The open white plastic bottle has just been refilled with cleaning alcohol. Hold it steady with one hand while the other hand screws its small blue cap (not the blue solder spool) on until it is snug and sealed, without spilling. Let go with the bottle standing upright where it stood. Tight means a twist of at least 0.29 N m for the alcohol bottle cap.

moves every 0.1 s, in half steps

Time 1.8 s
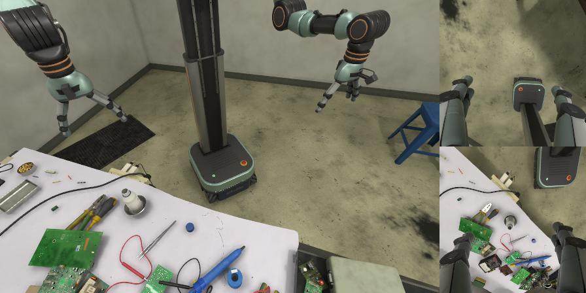C546 R407584357500600500590500543126t500425646i512574647m488574647e367486414 L594605399500600500410500457126t500575645i512426647m488426647e561554471

R499496506t500501500i500499500m500499500 L501498502
R515494497496498491500t500509500i500491500m500491500
R539488483490494478500t500512500i500488500m500488500
R564480477488486465500t500511500i500489500m500489500
R588472480486476451500t500508499i500490499m500490499e496520508
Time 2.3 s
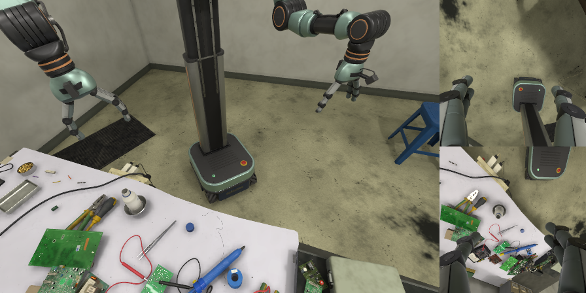C546 R416582354515599496587489548109t500436646i512562647m488562647e366489416 L594605398500600500410500457126t500575645i512426647m488426647e561554470

R591464481484472448500t500507500i500489500m500489500e498504501
R579456477479476456500t500506500i500489500m500489500e501496497 L501500504
R571452475477480460500t500506500i500488500m500488500e501488494
R562450474475484461500t500507500i500496500m500496500e501494497
R549450469474490467500t500508500i500496500m500496500e503486493
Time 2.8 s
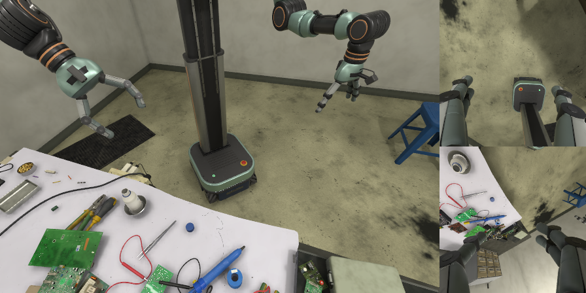C546 R439569345558580484564468570083t500447646i512547647m488547647e367488415 L594605399500600500410500457126t500575645i512426647m488426647e561554471

R539448465471494469500t500508500i500497500m500497500e504492495
R534448464472496471500t500501500i500496500m500496500
R533442460469500470500i500499500m500499500e492558523
R526434450463504472500t500502500i500499500m500499500e497530509
R518428441460508474500t500503500i500498500m500498500e500526507
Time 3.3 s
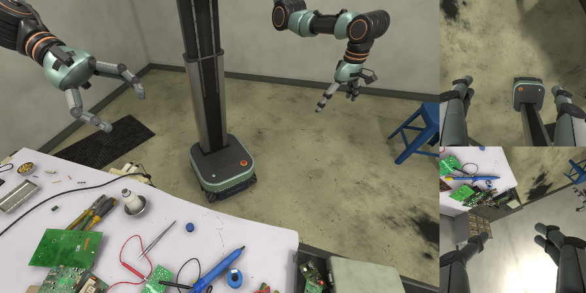C546 R447555333574558466556474579077t500450646i512544647m488544647e366493417 L594605399500600500410500457126t500575645i512426647m488426647e561554471

R512422433457514474500t500513499i500490499m500490499e504544512
R498416423454522476500t500500499i500499500m500499500
R480418419455530480500t500500499i500502500m500502500
R458426415460540484500t500497500
R441436415469550487500
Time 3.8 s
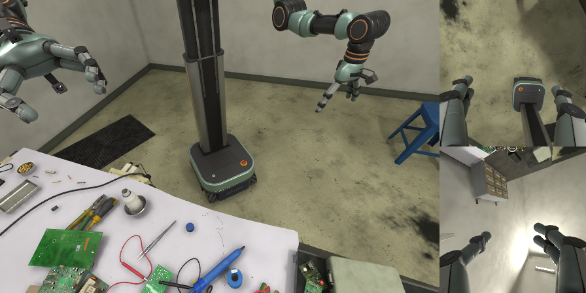C546 R442532307567521429574494567071t500455645i512543647m488543647e367502419 L594605399500600500410500457126t500575645i512426647m488426647e561554471

R429450425479552488500
R424458436484552487500
R419466447488552489500
R395476451492562491500
R363484454498578494500
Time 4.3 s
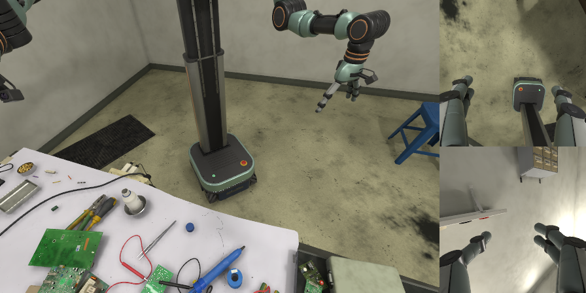C546 R416523289521507403597491521071t500455645i512544647m488544647e370510418 L594605399500600500410500457126t500575645i512426647m488426647e561554471

R358518477514580503500
R367560502534574513500
R401594530557556519500
R434614553575538516500
R475622576586518516500
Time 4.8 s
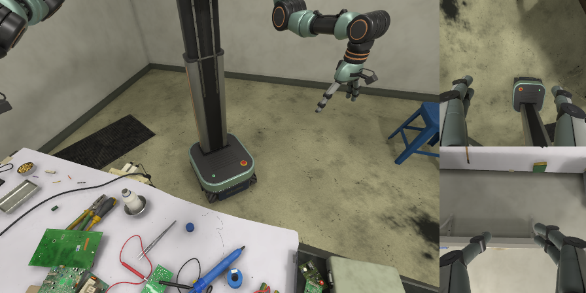C546 R387546294468549419595511469072t500455645i512544647m488544647e375519416 L594605399500600500410500457126t500575645i512426647m488426647e560554471

R511622592593498511500
R545606603593474501500
R569590610593456494500
R582564611586442487500
R586540606574436480500
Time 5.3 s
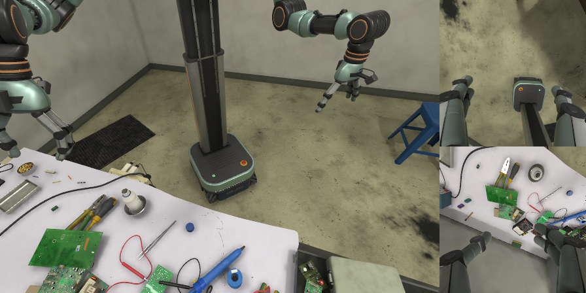C546 R400571320485594468597520512072t500455645i512544647m488544647e381525413 L594605399500600500410500457126t500575645i512426647m488426647e561554471

R569518593561446482500
R541504574545466488500
R519498545525484495500
R505498518509496499500
hold
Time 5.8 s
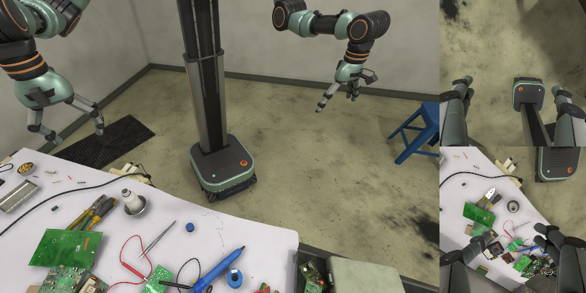C546 R411574336500600500590500543072t500455645i512544647m488544647e385528411 L594605399500600500410500457126t500575645i512426647m488426647e560554471

hold
R499496503500500500500
hold
R501498502 L501500502
R501506502e506512498 L501506502e501506497
R501516504e503522498 L499516503e501518497
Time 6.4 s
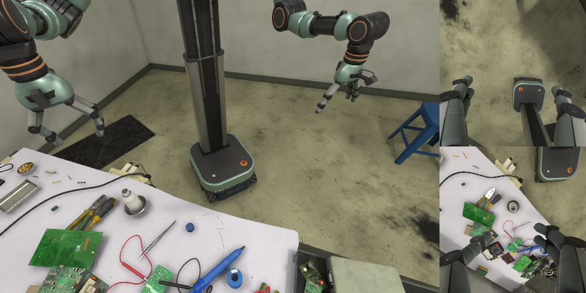C546 R411575336500600500590500543072t500455645i512544647m488544647e386529411 L594606399500600500410500457126t500575645i512426647m488426647e560555470

R501526504e502530499 L501526504e502528499
R499534503e503538498 L501536504e502536499
R499542503e504544499 L501544502e502540499
R502550503e507550500 L501552502e501542497
R502548503e507550500 L501548502e501542497
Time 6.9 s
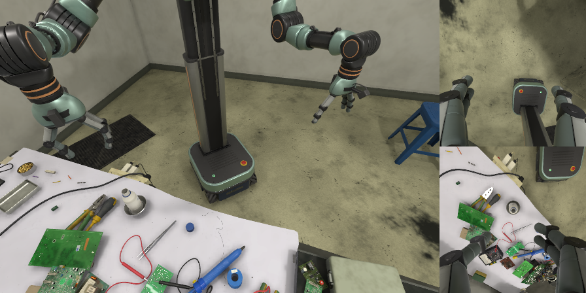C546 R411587336500600500590500543072t500455645i512544647m488544647e386539411 L594619399500600500410500457126t500575645i512426647m488426647e560565471

R501542504e504546499 L501542504e502542499
R499536503e502542499 L499538503e502540499
R499536503e503542498 L501538502e501538497
R499538503e503544498 L501540502e501538497
R501538504e503544498 L502538503e502540499
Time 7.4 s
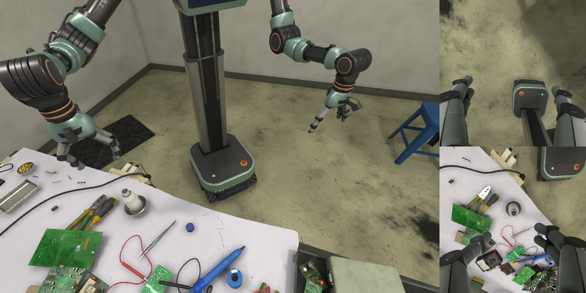C546 R411597336500600500590500543072t500455645i512544647m488544647e386550411 L594629399500600500410500457126t500575645i512426647m488426647e560576471

R502538503e503544498 L501540504e502542499
R502536503e503542498 L499538503e501540497
R501540504e503544498 L499540503e501540497
R499536503e503542498 L501536502e501538497
R499538503e503542498 L501540502e502540499
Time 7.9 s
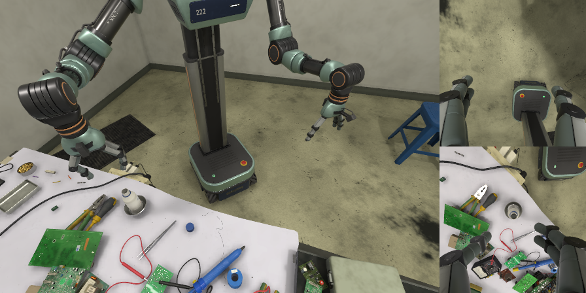C546 R411610336500600500590500543072t500455645i512544647m488544647e386562411 L594641399500600500410500457126t500575645i512426647m488426647e560587471

R499538503e503544498 L501540502e502540499
R501538504e503544498 L501540502e502542499
R502538503e503544498 L501540502e502542499
R501540502e504544499 L499540503e502540499
R501540502e504544499 L501542504e502540499
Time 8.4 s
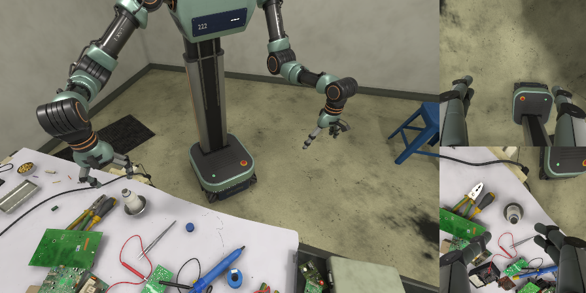C546 R411621336500600500590500543072t500455645i512544647m488544647e386573411 L594653399500600500410500457126t500575645i512426647m488426647e560599471

R499534503e503540498 L499536503e502538499
R501536504e503542498 L501536502e502540499
R501536504e503542498 L501536502e501540497
R501530502e502540496 L501532502e501540497
R501518502e502530496 L501520502e501532497
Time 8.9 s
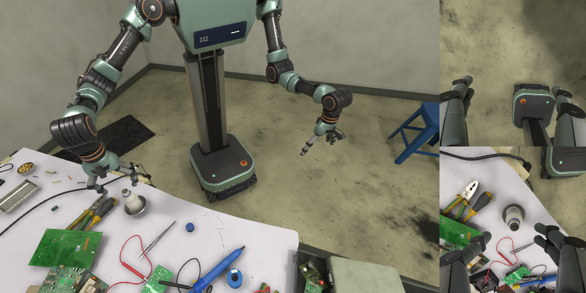C546 R411631336500600500590500543072t500455645i512544647m488544647e386584411 L594662399500600500410500457126t500575645i512426647m488426647e560610471

R499508503e501518497 L499510503e502518499
R501502504
hold
hold
hold
L501500502
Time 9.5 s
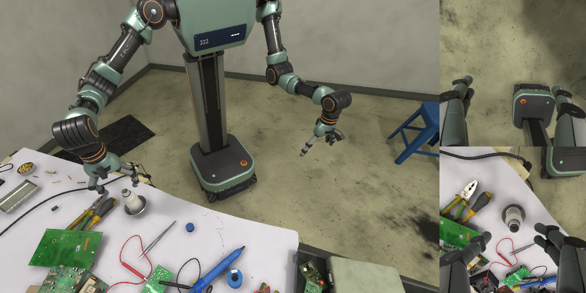C546 R411632336500600500590500543072t500455645i512544647m488544647e386586411 L594663399500600500410500457126t500575645i512426647m488426647e560612471

R499502503t500508500i500492500m500492500
R501508504t500512500i500488500m500488500
R501518504t500512500i500488500m500488500
R501528504t500512500i500488500m500488500
R501532504t500512500i500488500m500488500
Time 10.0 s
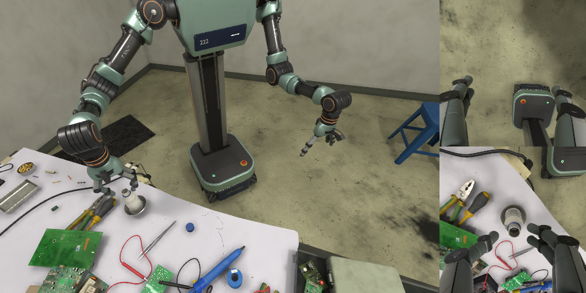C546 R411637337500600500590500543043t500470645i512530647m488530647e386588411 L594663399500600500410500457126t500575645i512426647m488426647e560612471

R501526504t500512500i500488500m500488500
R502516503t500512500i500488500m500488500
Rt500503499i500497499m500497499
Rt500511496i500491497m500491497
R499496503t500502500i500498500m500498500
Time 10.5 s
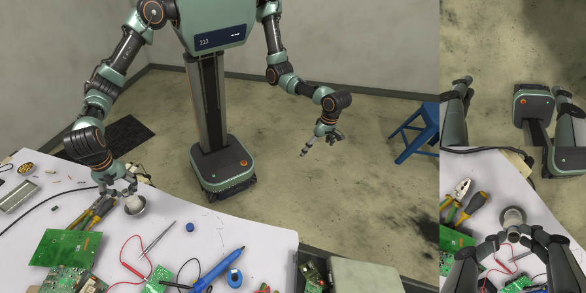C546 R412640337500600500590500543016t500484644i512517645m488517645e388590412 L594663399500600500410500457126t500575645i512426647m488426647e560612470

Rt500510497i500492498m500492498
Rt500516493i500486495m500487495
Rt500522489i500482493m500482493
Rt500519491i500484494m500485494
hold
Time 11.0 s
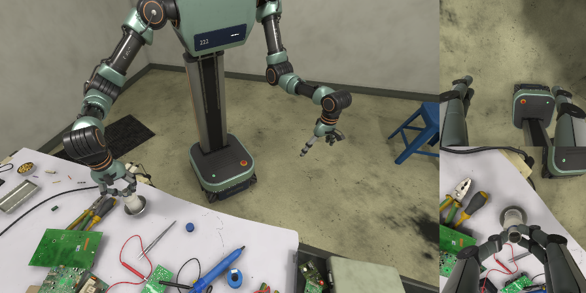C546 R411640337500600500590500543011t500486644i512515646m488514645e387589412 L594663399500600500410500457126t500575645i512426647m488426647e560612471

R501494504t500517492i500485494m500488495
Rt500516493i500486495m500488496
Rt500515493i500487495m500489496
Rt500514494
Rm500489496
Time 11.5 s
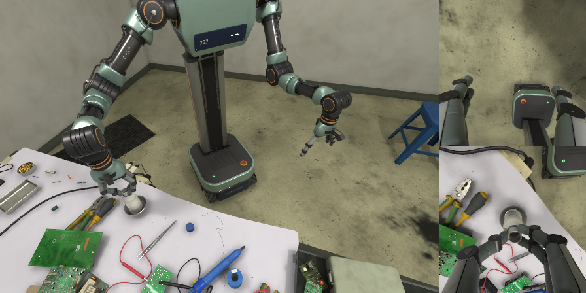C546 R411640337500600500590500543011t500486644i512515646m488514645e387589412 L594663399500600500410500457126t500575645i512426647m488426647e560612471

Rt500513494i500488495m500490496 Lt500497500i500504500m500504500
R502486503t500513495 L493496493493504500500t500488500i500512500m500512500
R502474503i500489496m500491497 L485494481484508501500t500488500i500512500m500512500
R505456497t500512495 L477490470475512503500t500490500i500511500m500511500
R514444488 L471488462470514502500t500493500i500511500m500511500
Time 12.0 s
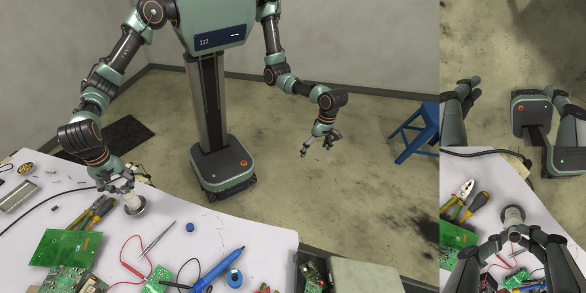C546 R412633336500600500590500543012t500486644i512515646m488514646e387588411 L590662393499599487407494464105t500562646i512440647m488440647e558614472

R533448470i500490496m500491497 L466488458468516503500t500494500i500511500m500511500
R553460451t500511495m500492497 L465488456468516503500t500494500i500511500m500511500
R569472438502500499500 L468490457466516504500t500494500i500504500m500504500
R575482433t500510496i500491497 L469488456465516502500t500493500i500504500m500504500
R575490433 L468488457465516502500i500499500m500499500
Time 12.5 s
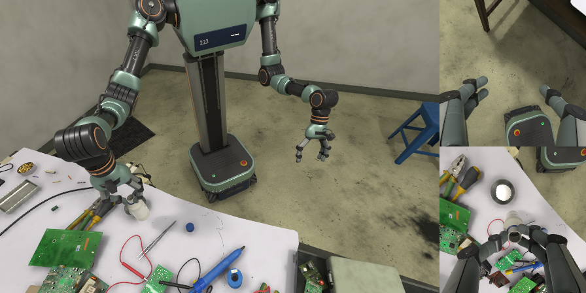C546 R428626320501600502590498543012t500486644i512515646m488514646e409590396 L581659380492590458403483482084t500553646i512451647m488451647e553616476

R574494434 L466488458468516503500t500498500i500506500m500506500
R579498438497500499500 L464488459468518503500t500501500i500502500m500502500
R585500444m500493498 L466488458465518502500t500499500i500501500m500501500
R591500456 L466488458465516502500t500487499i500508499m500508499
R598500469 L464488459466516504500t500497500i500499500m500499500
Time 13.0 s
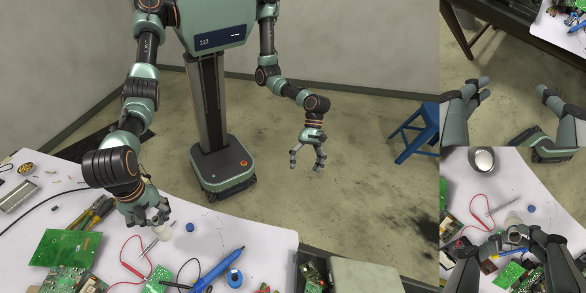C546 R451626305502600501590498543012t500486644i512515646m488515646e436578383 L571655367481574435402479504072t500546646i512456647m488456647e549617478

R599500485t500509496m500493497 L465488461466516504500t500495500i500503500m500503500
R600500501499500498500 L464488462466516504500t500504500i500496500m500496500
R599500516 L461486461465516502500
R595500529 L461486461467516501500
R595500542 L459488462468516503500
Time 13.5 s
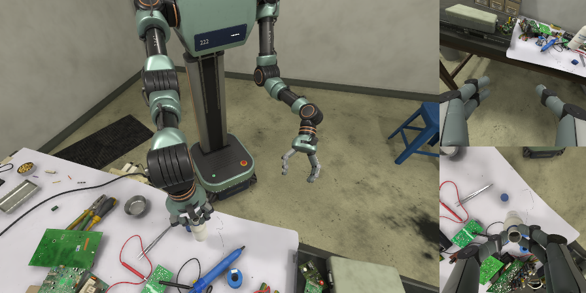C546 R475627306502600501590498543012t500486644i512515646m488515646e453572383 L561652357470553421405480523077t500548646i512454647m488454647e547617477

R592500548 L458486464466516504500
R590502552 L457484466465516502500
R590502552501500497500 L454486469467516501500
R588500553 L451486471468518503500
R588500553502500499500 L448484475466518504500
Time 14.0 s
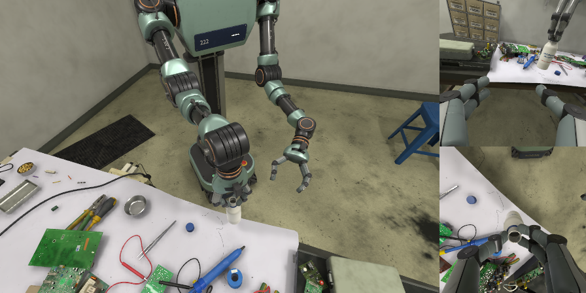C546 R502628320503600501590497543012t500486644i512515646m488514646e465580390 L547648346454523414411488545077t500548646i512453646m488453646e547614470

R587500552 L449482482465516502500
R588500556502500499500 L448482485467516501500
R582500558 L456484489472514502500
R579498557 L464488493478510500500
R569498554 L479492498487506499500
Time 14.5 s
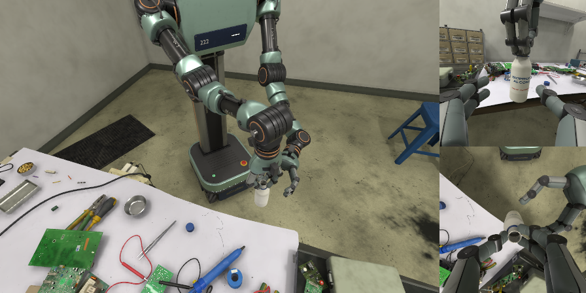C546 R526628334503600502590496543012t500486644i512515646m488514646e479580399 L535645342444501417417500556077t500548646i512453646m488453646e549608460

R552498547
R536498534
R524496525501500497500
R510496515
hold
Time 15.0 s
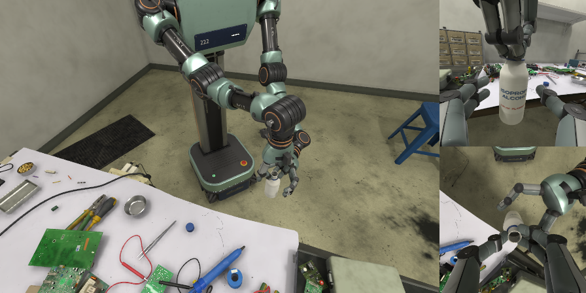C546 R533628341504600502590495543012t500486644i512515646m488514646e484581404 L535645342443500418418500557077t500548646i512453646m488453646e550607459

hold
hold
hold
L498496504
R497498502 L497494507
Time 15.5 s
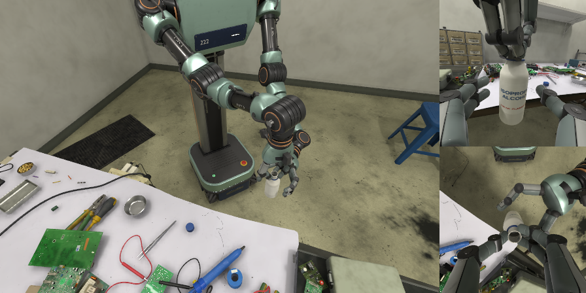C546 R533628341504600502590495543012t500486644i512515646m488514646e484581404 L535645342443500418418500557077t500548646i512453646m488453646e549607459

R496498501
L498494504
hold
hold
L501496502t500498500i500502500m500502500
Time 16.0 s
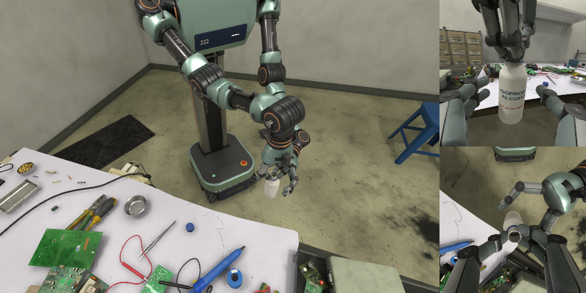C546 R533629341504600502590495543012t500486644i512515646m488514646e484582404 L535644343443500418418500557077t500548646i512453646m488453646e549608460

L503496501t500489500i500510500m500510500
Lt500488500i500512500m500512500
Lt500489500i500512500m500512500
Lt500488500i500512500m500512500
Lt500488500i500512500m500512500
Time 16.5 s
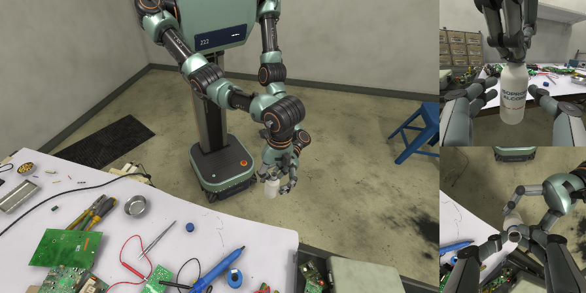C546 R533629341504600502590495543012t500486644i512515646m488514646e484582404 L535644343443500418418500557047t500532646i512469647m488469647e549608460

Lt500491500i500508500m500508500
Lt500492498i500506499m500506499
Rt500508497i500493498m500495499 Lt500484494i500511497m500512497
Rt500503499i500498499m500498499 Lt500474490i500519494m500520494
R499498503498498501500t500499500i500501500m500501500 Lt500474489m500521493
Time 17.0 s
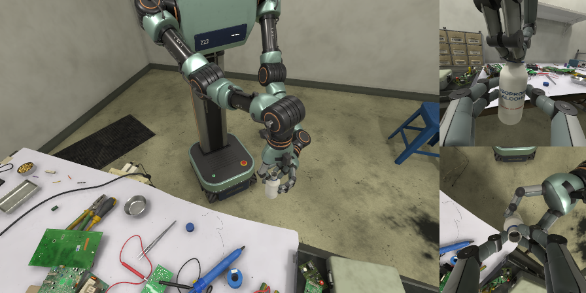C546 R533629341504600502590495543014t500485644i512516646m488515646e484582404 L535644343443500418418500557037t500527645i512473646m488473647e549608460

Rt500498500i500502500m500502500 Lt500474490i500521494m500523493
Rt500497500i500503500m500503500 Li500521493
Rt500496500i500504500m500504500
R497496502500498500500t500487500i500512500m500513500
R497488502t500479500i500519500m500520500
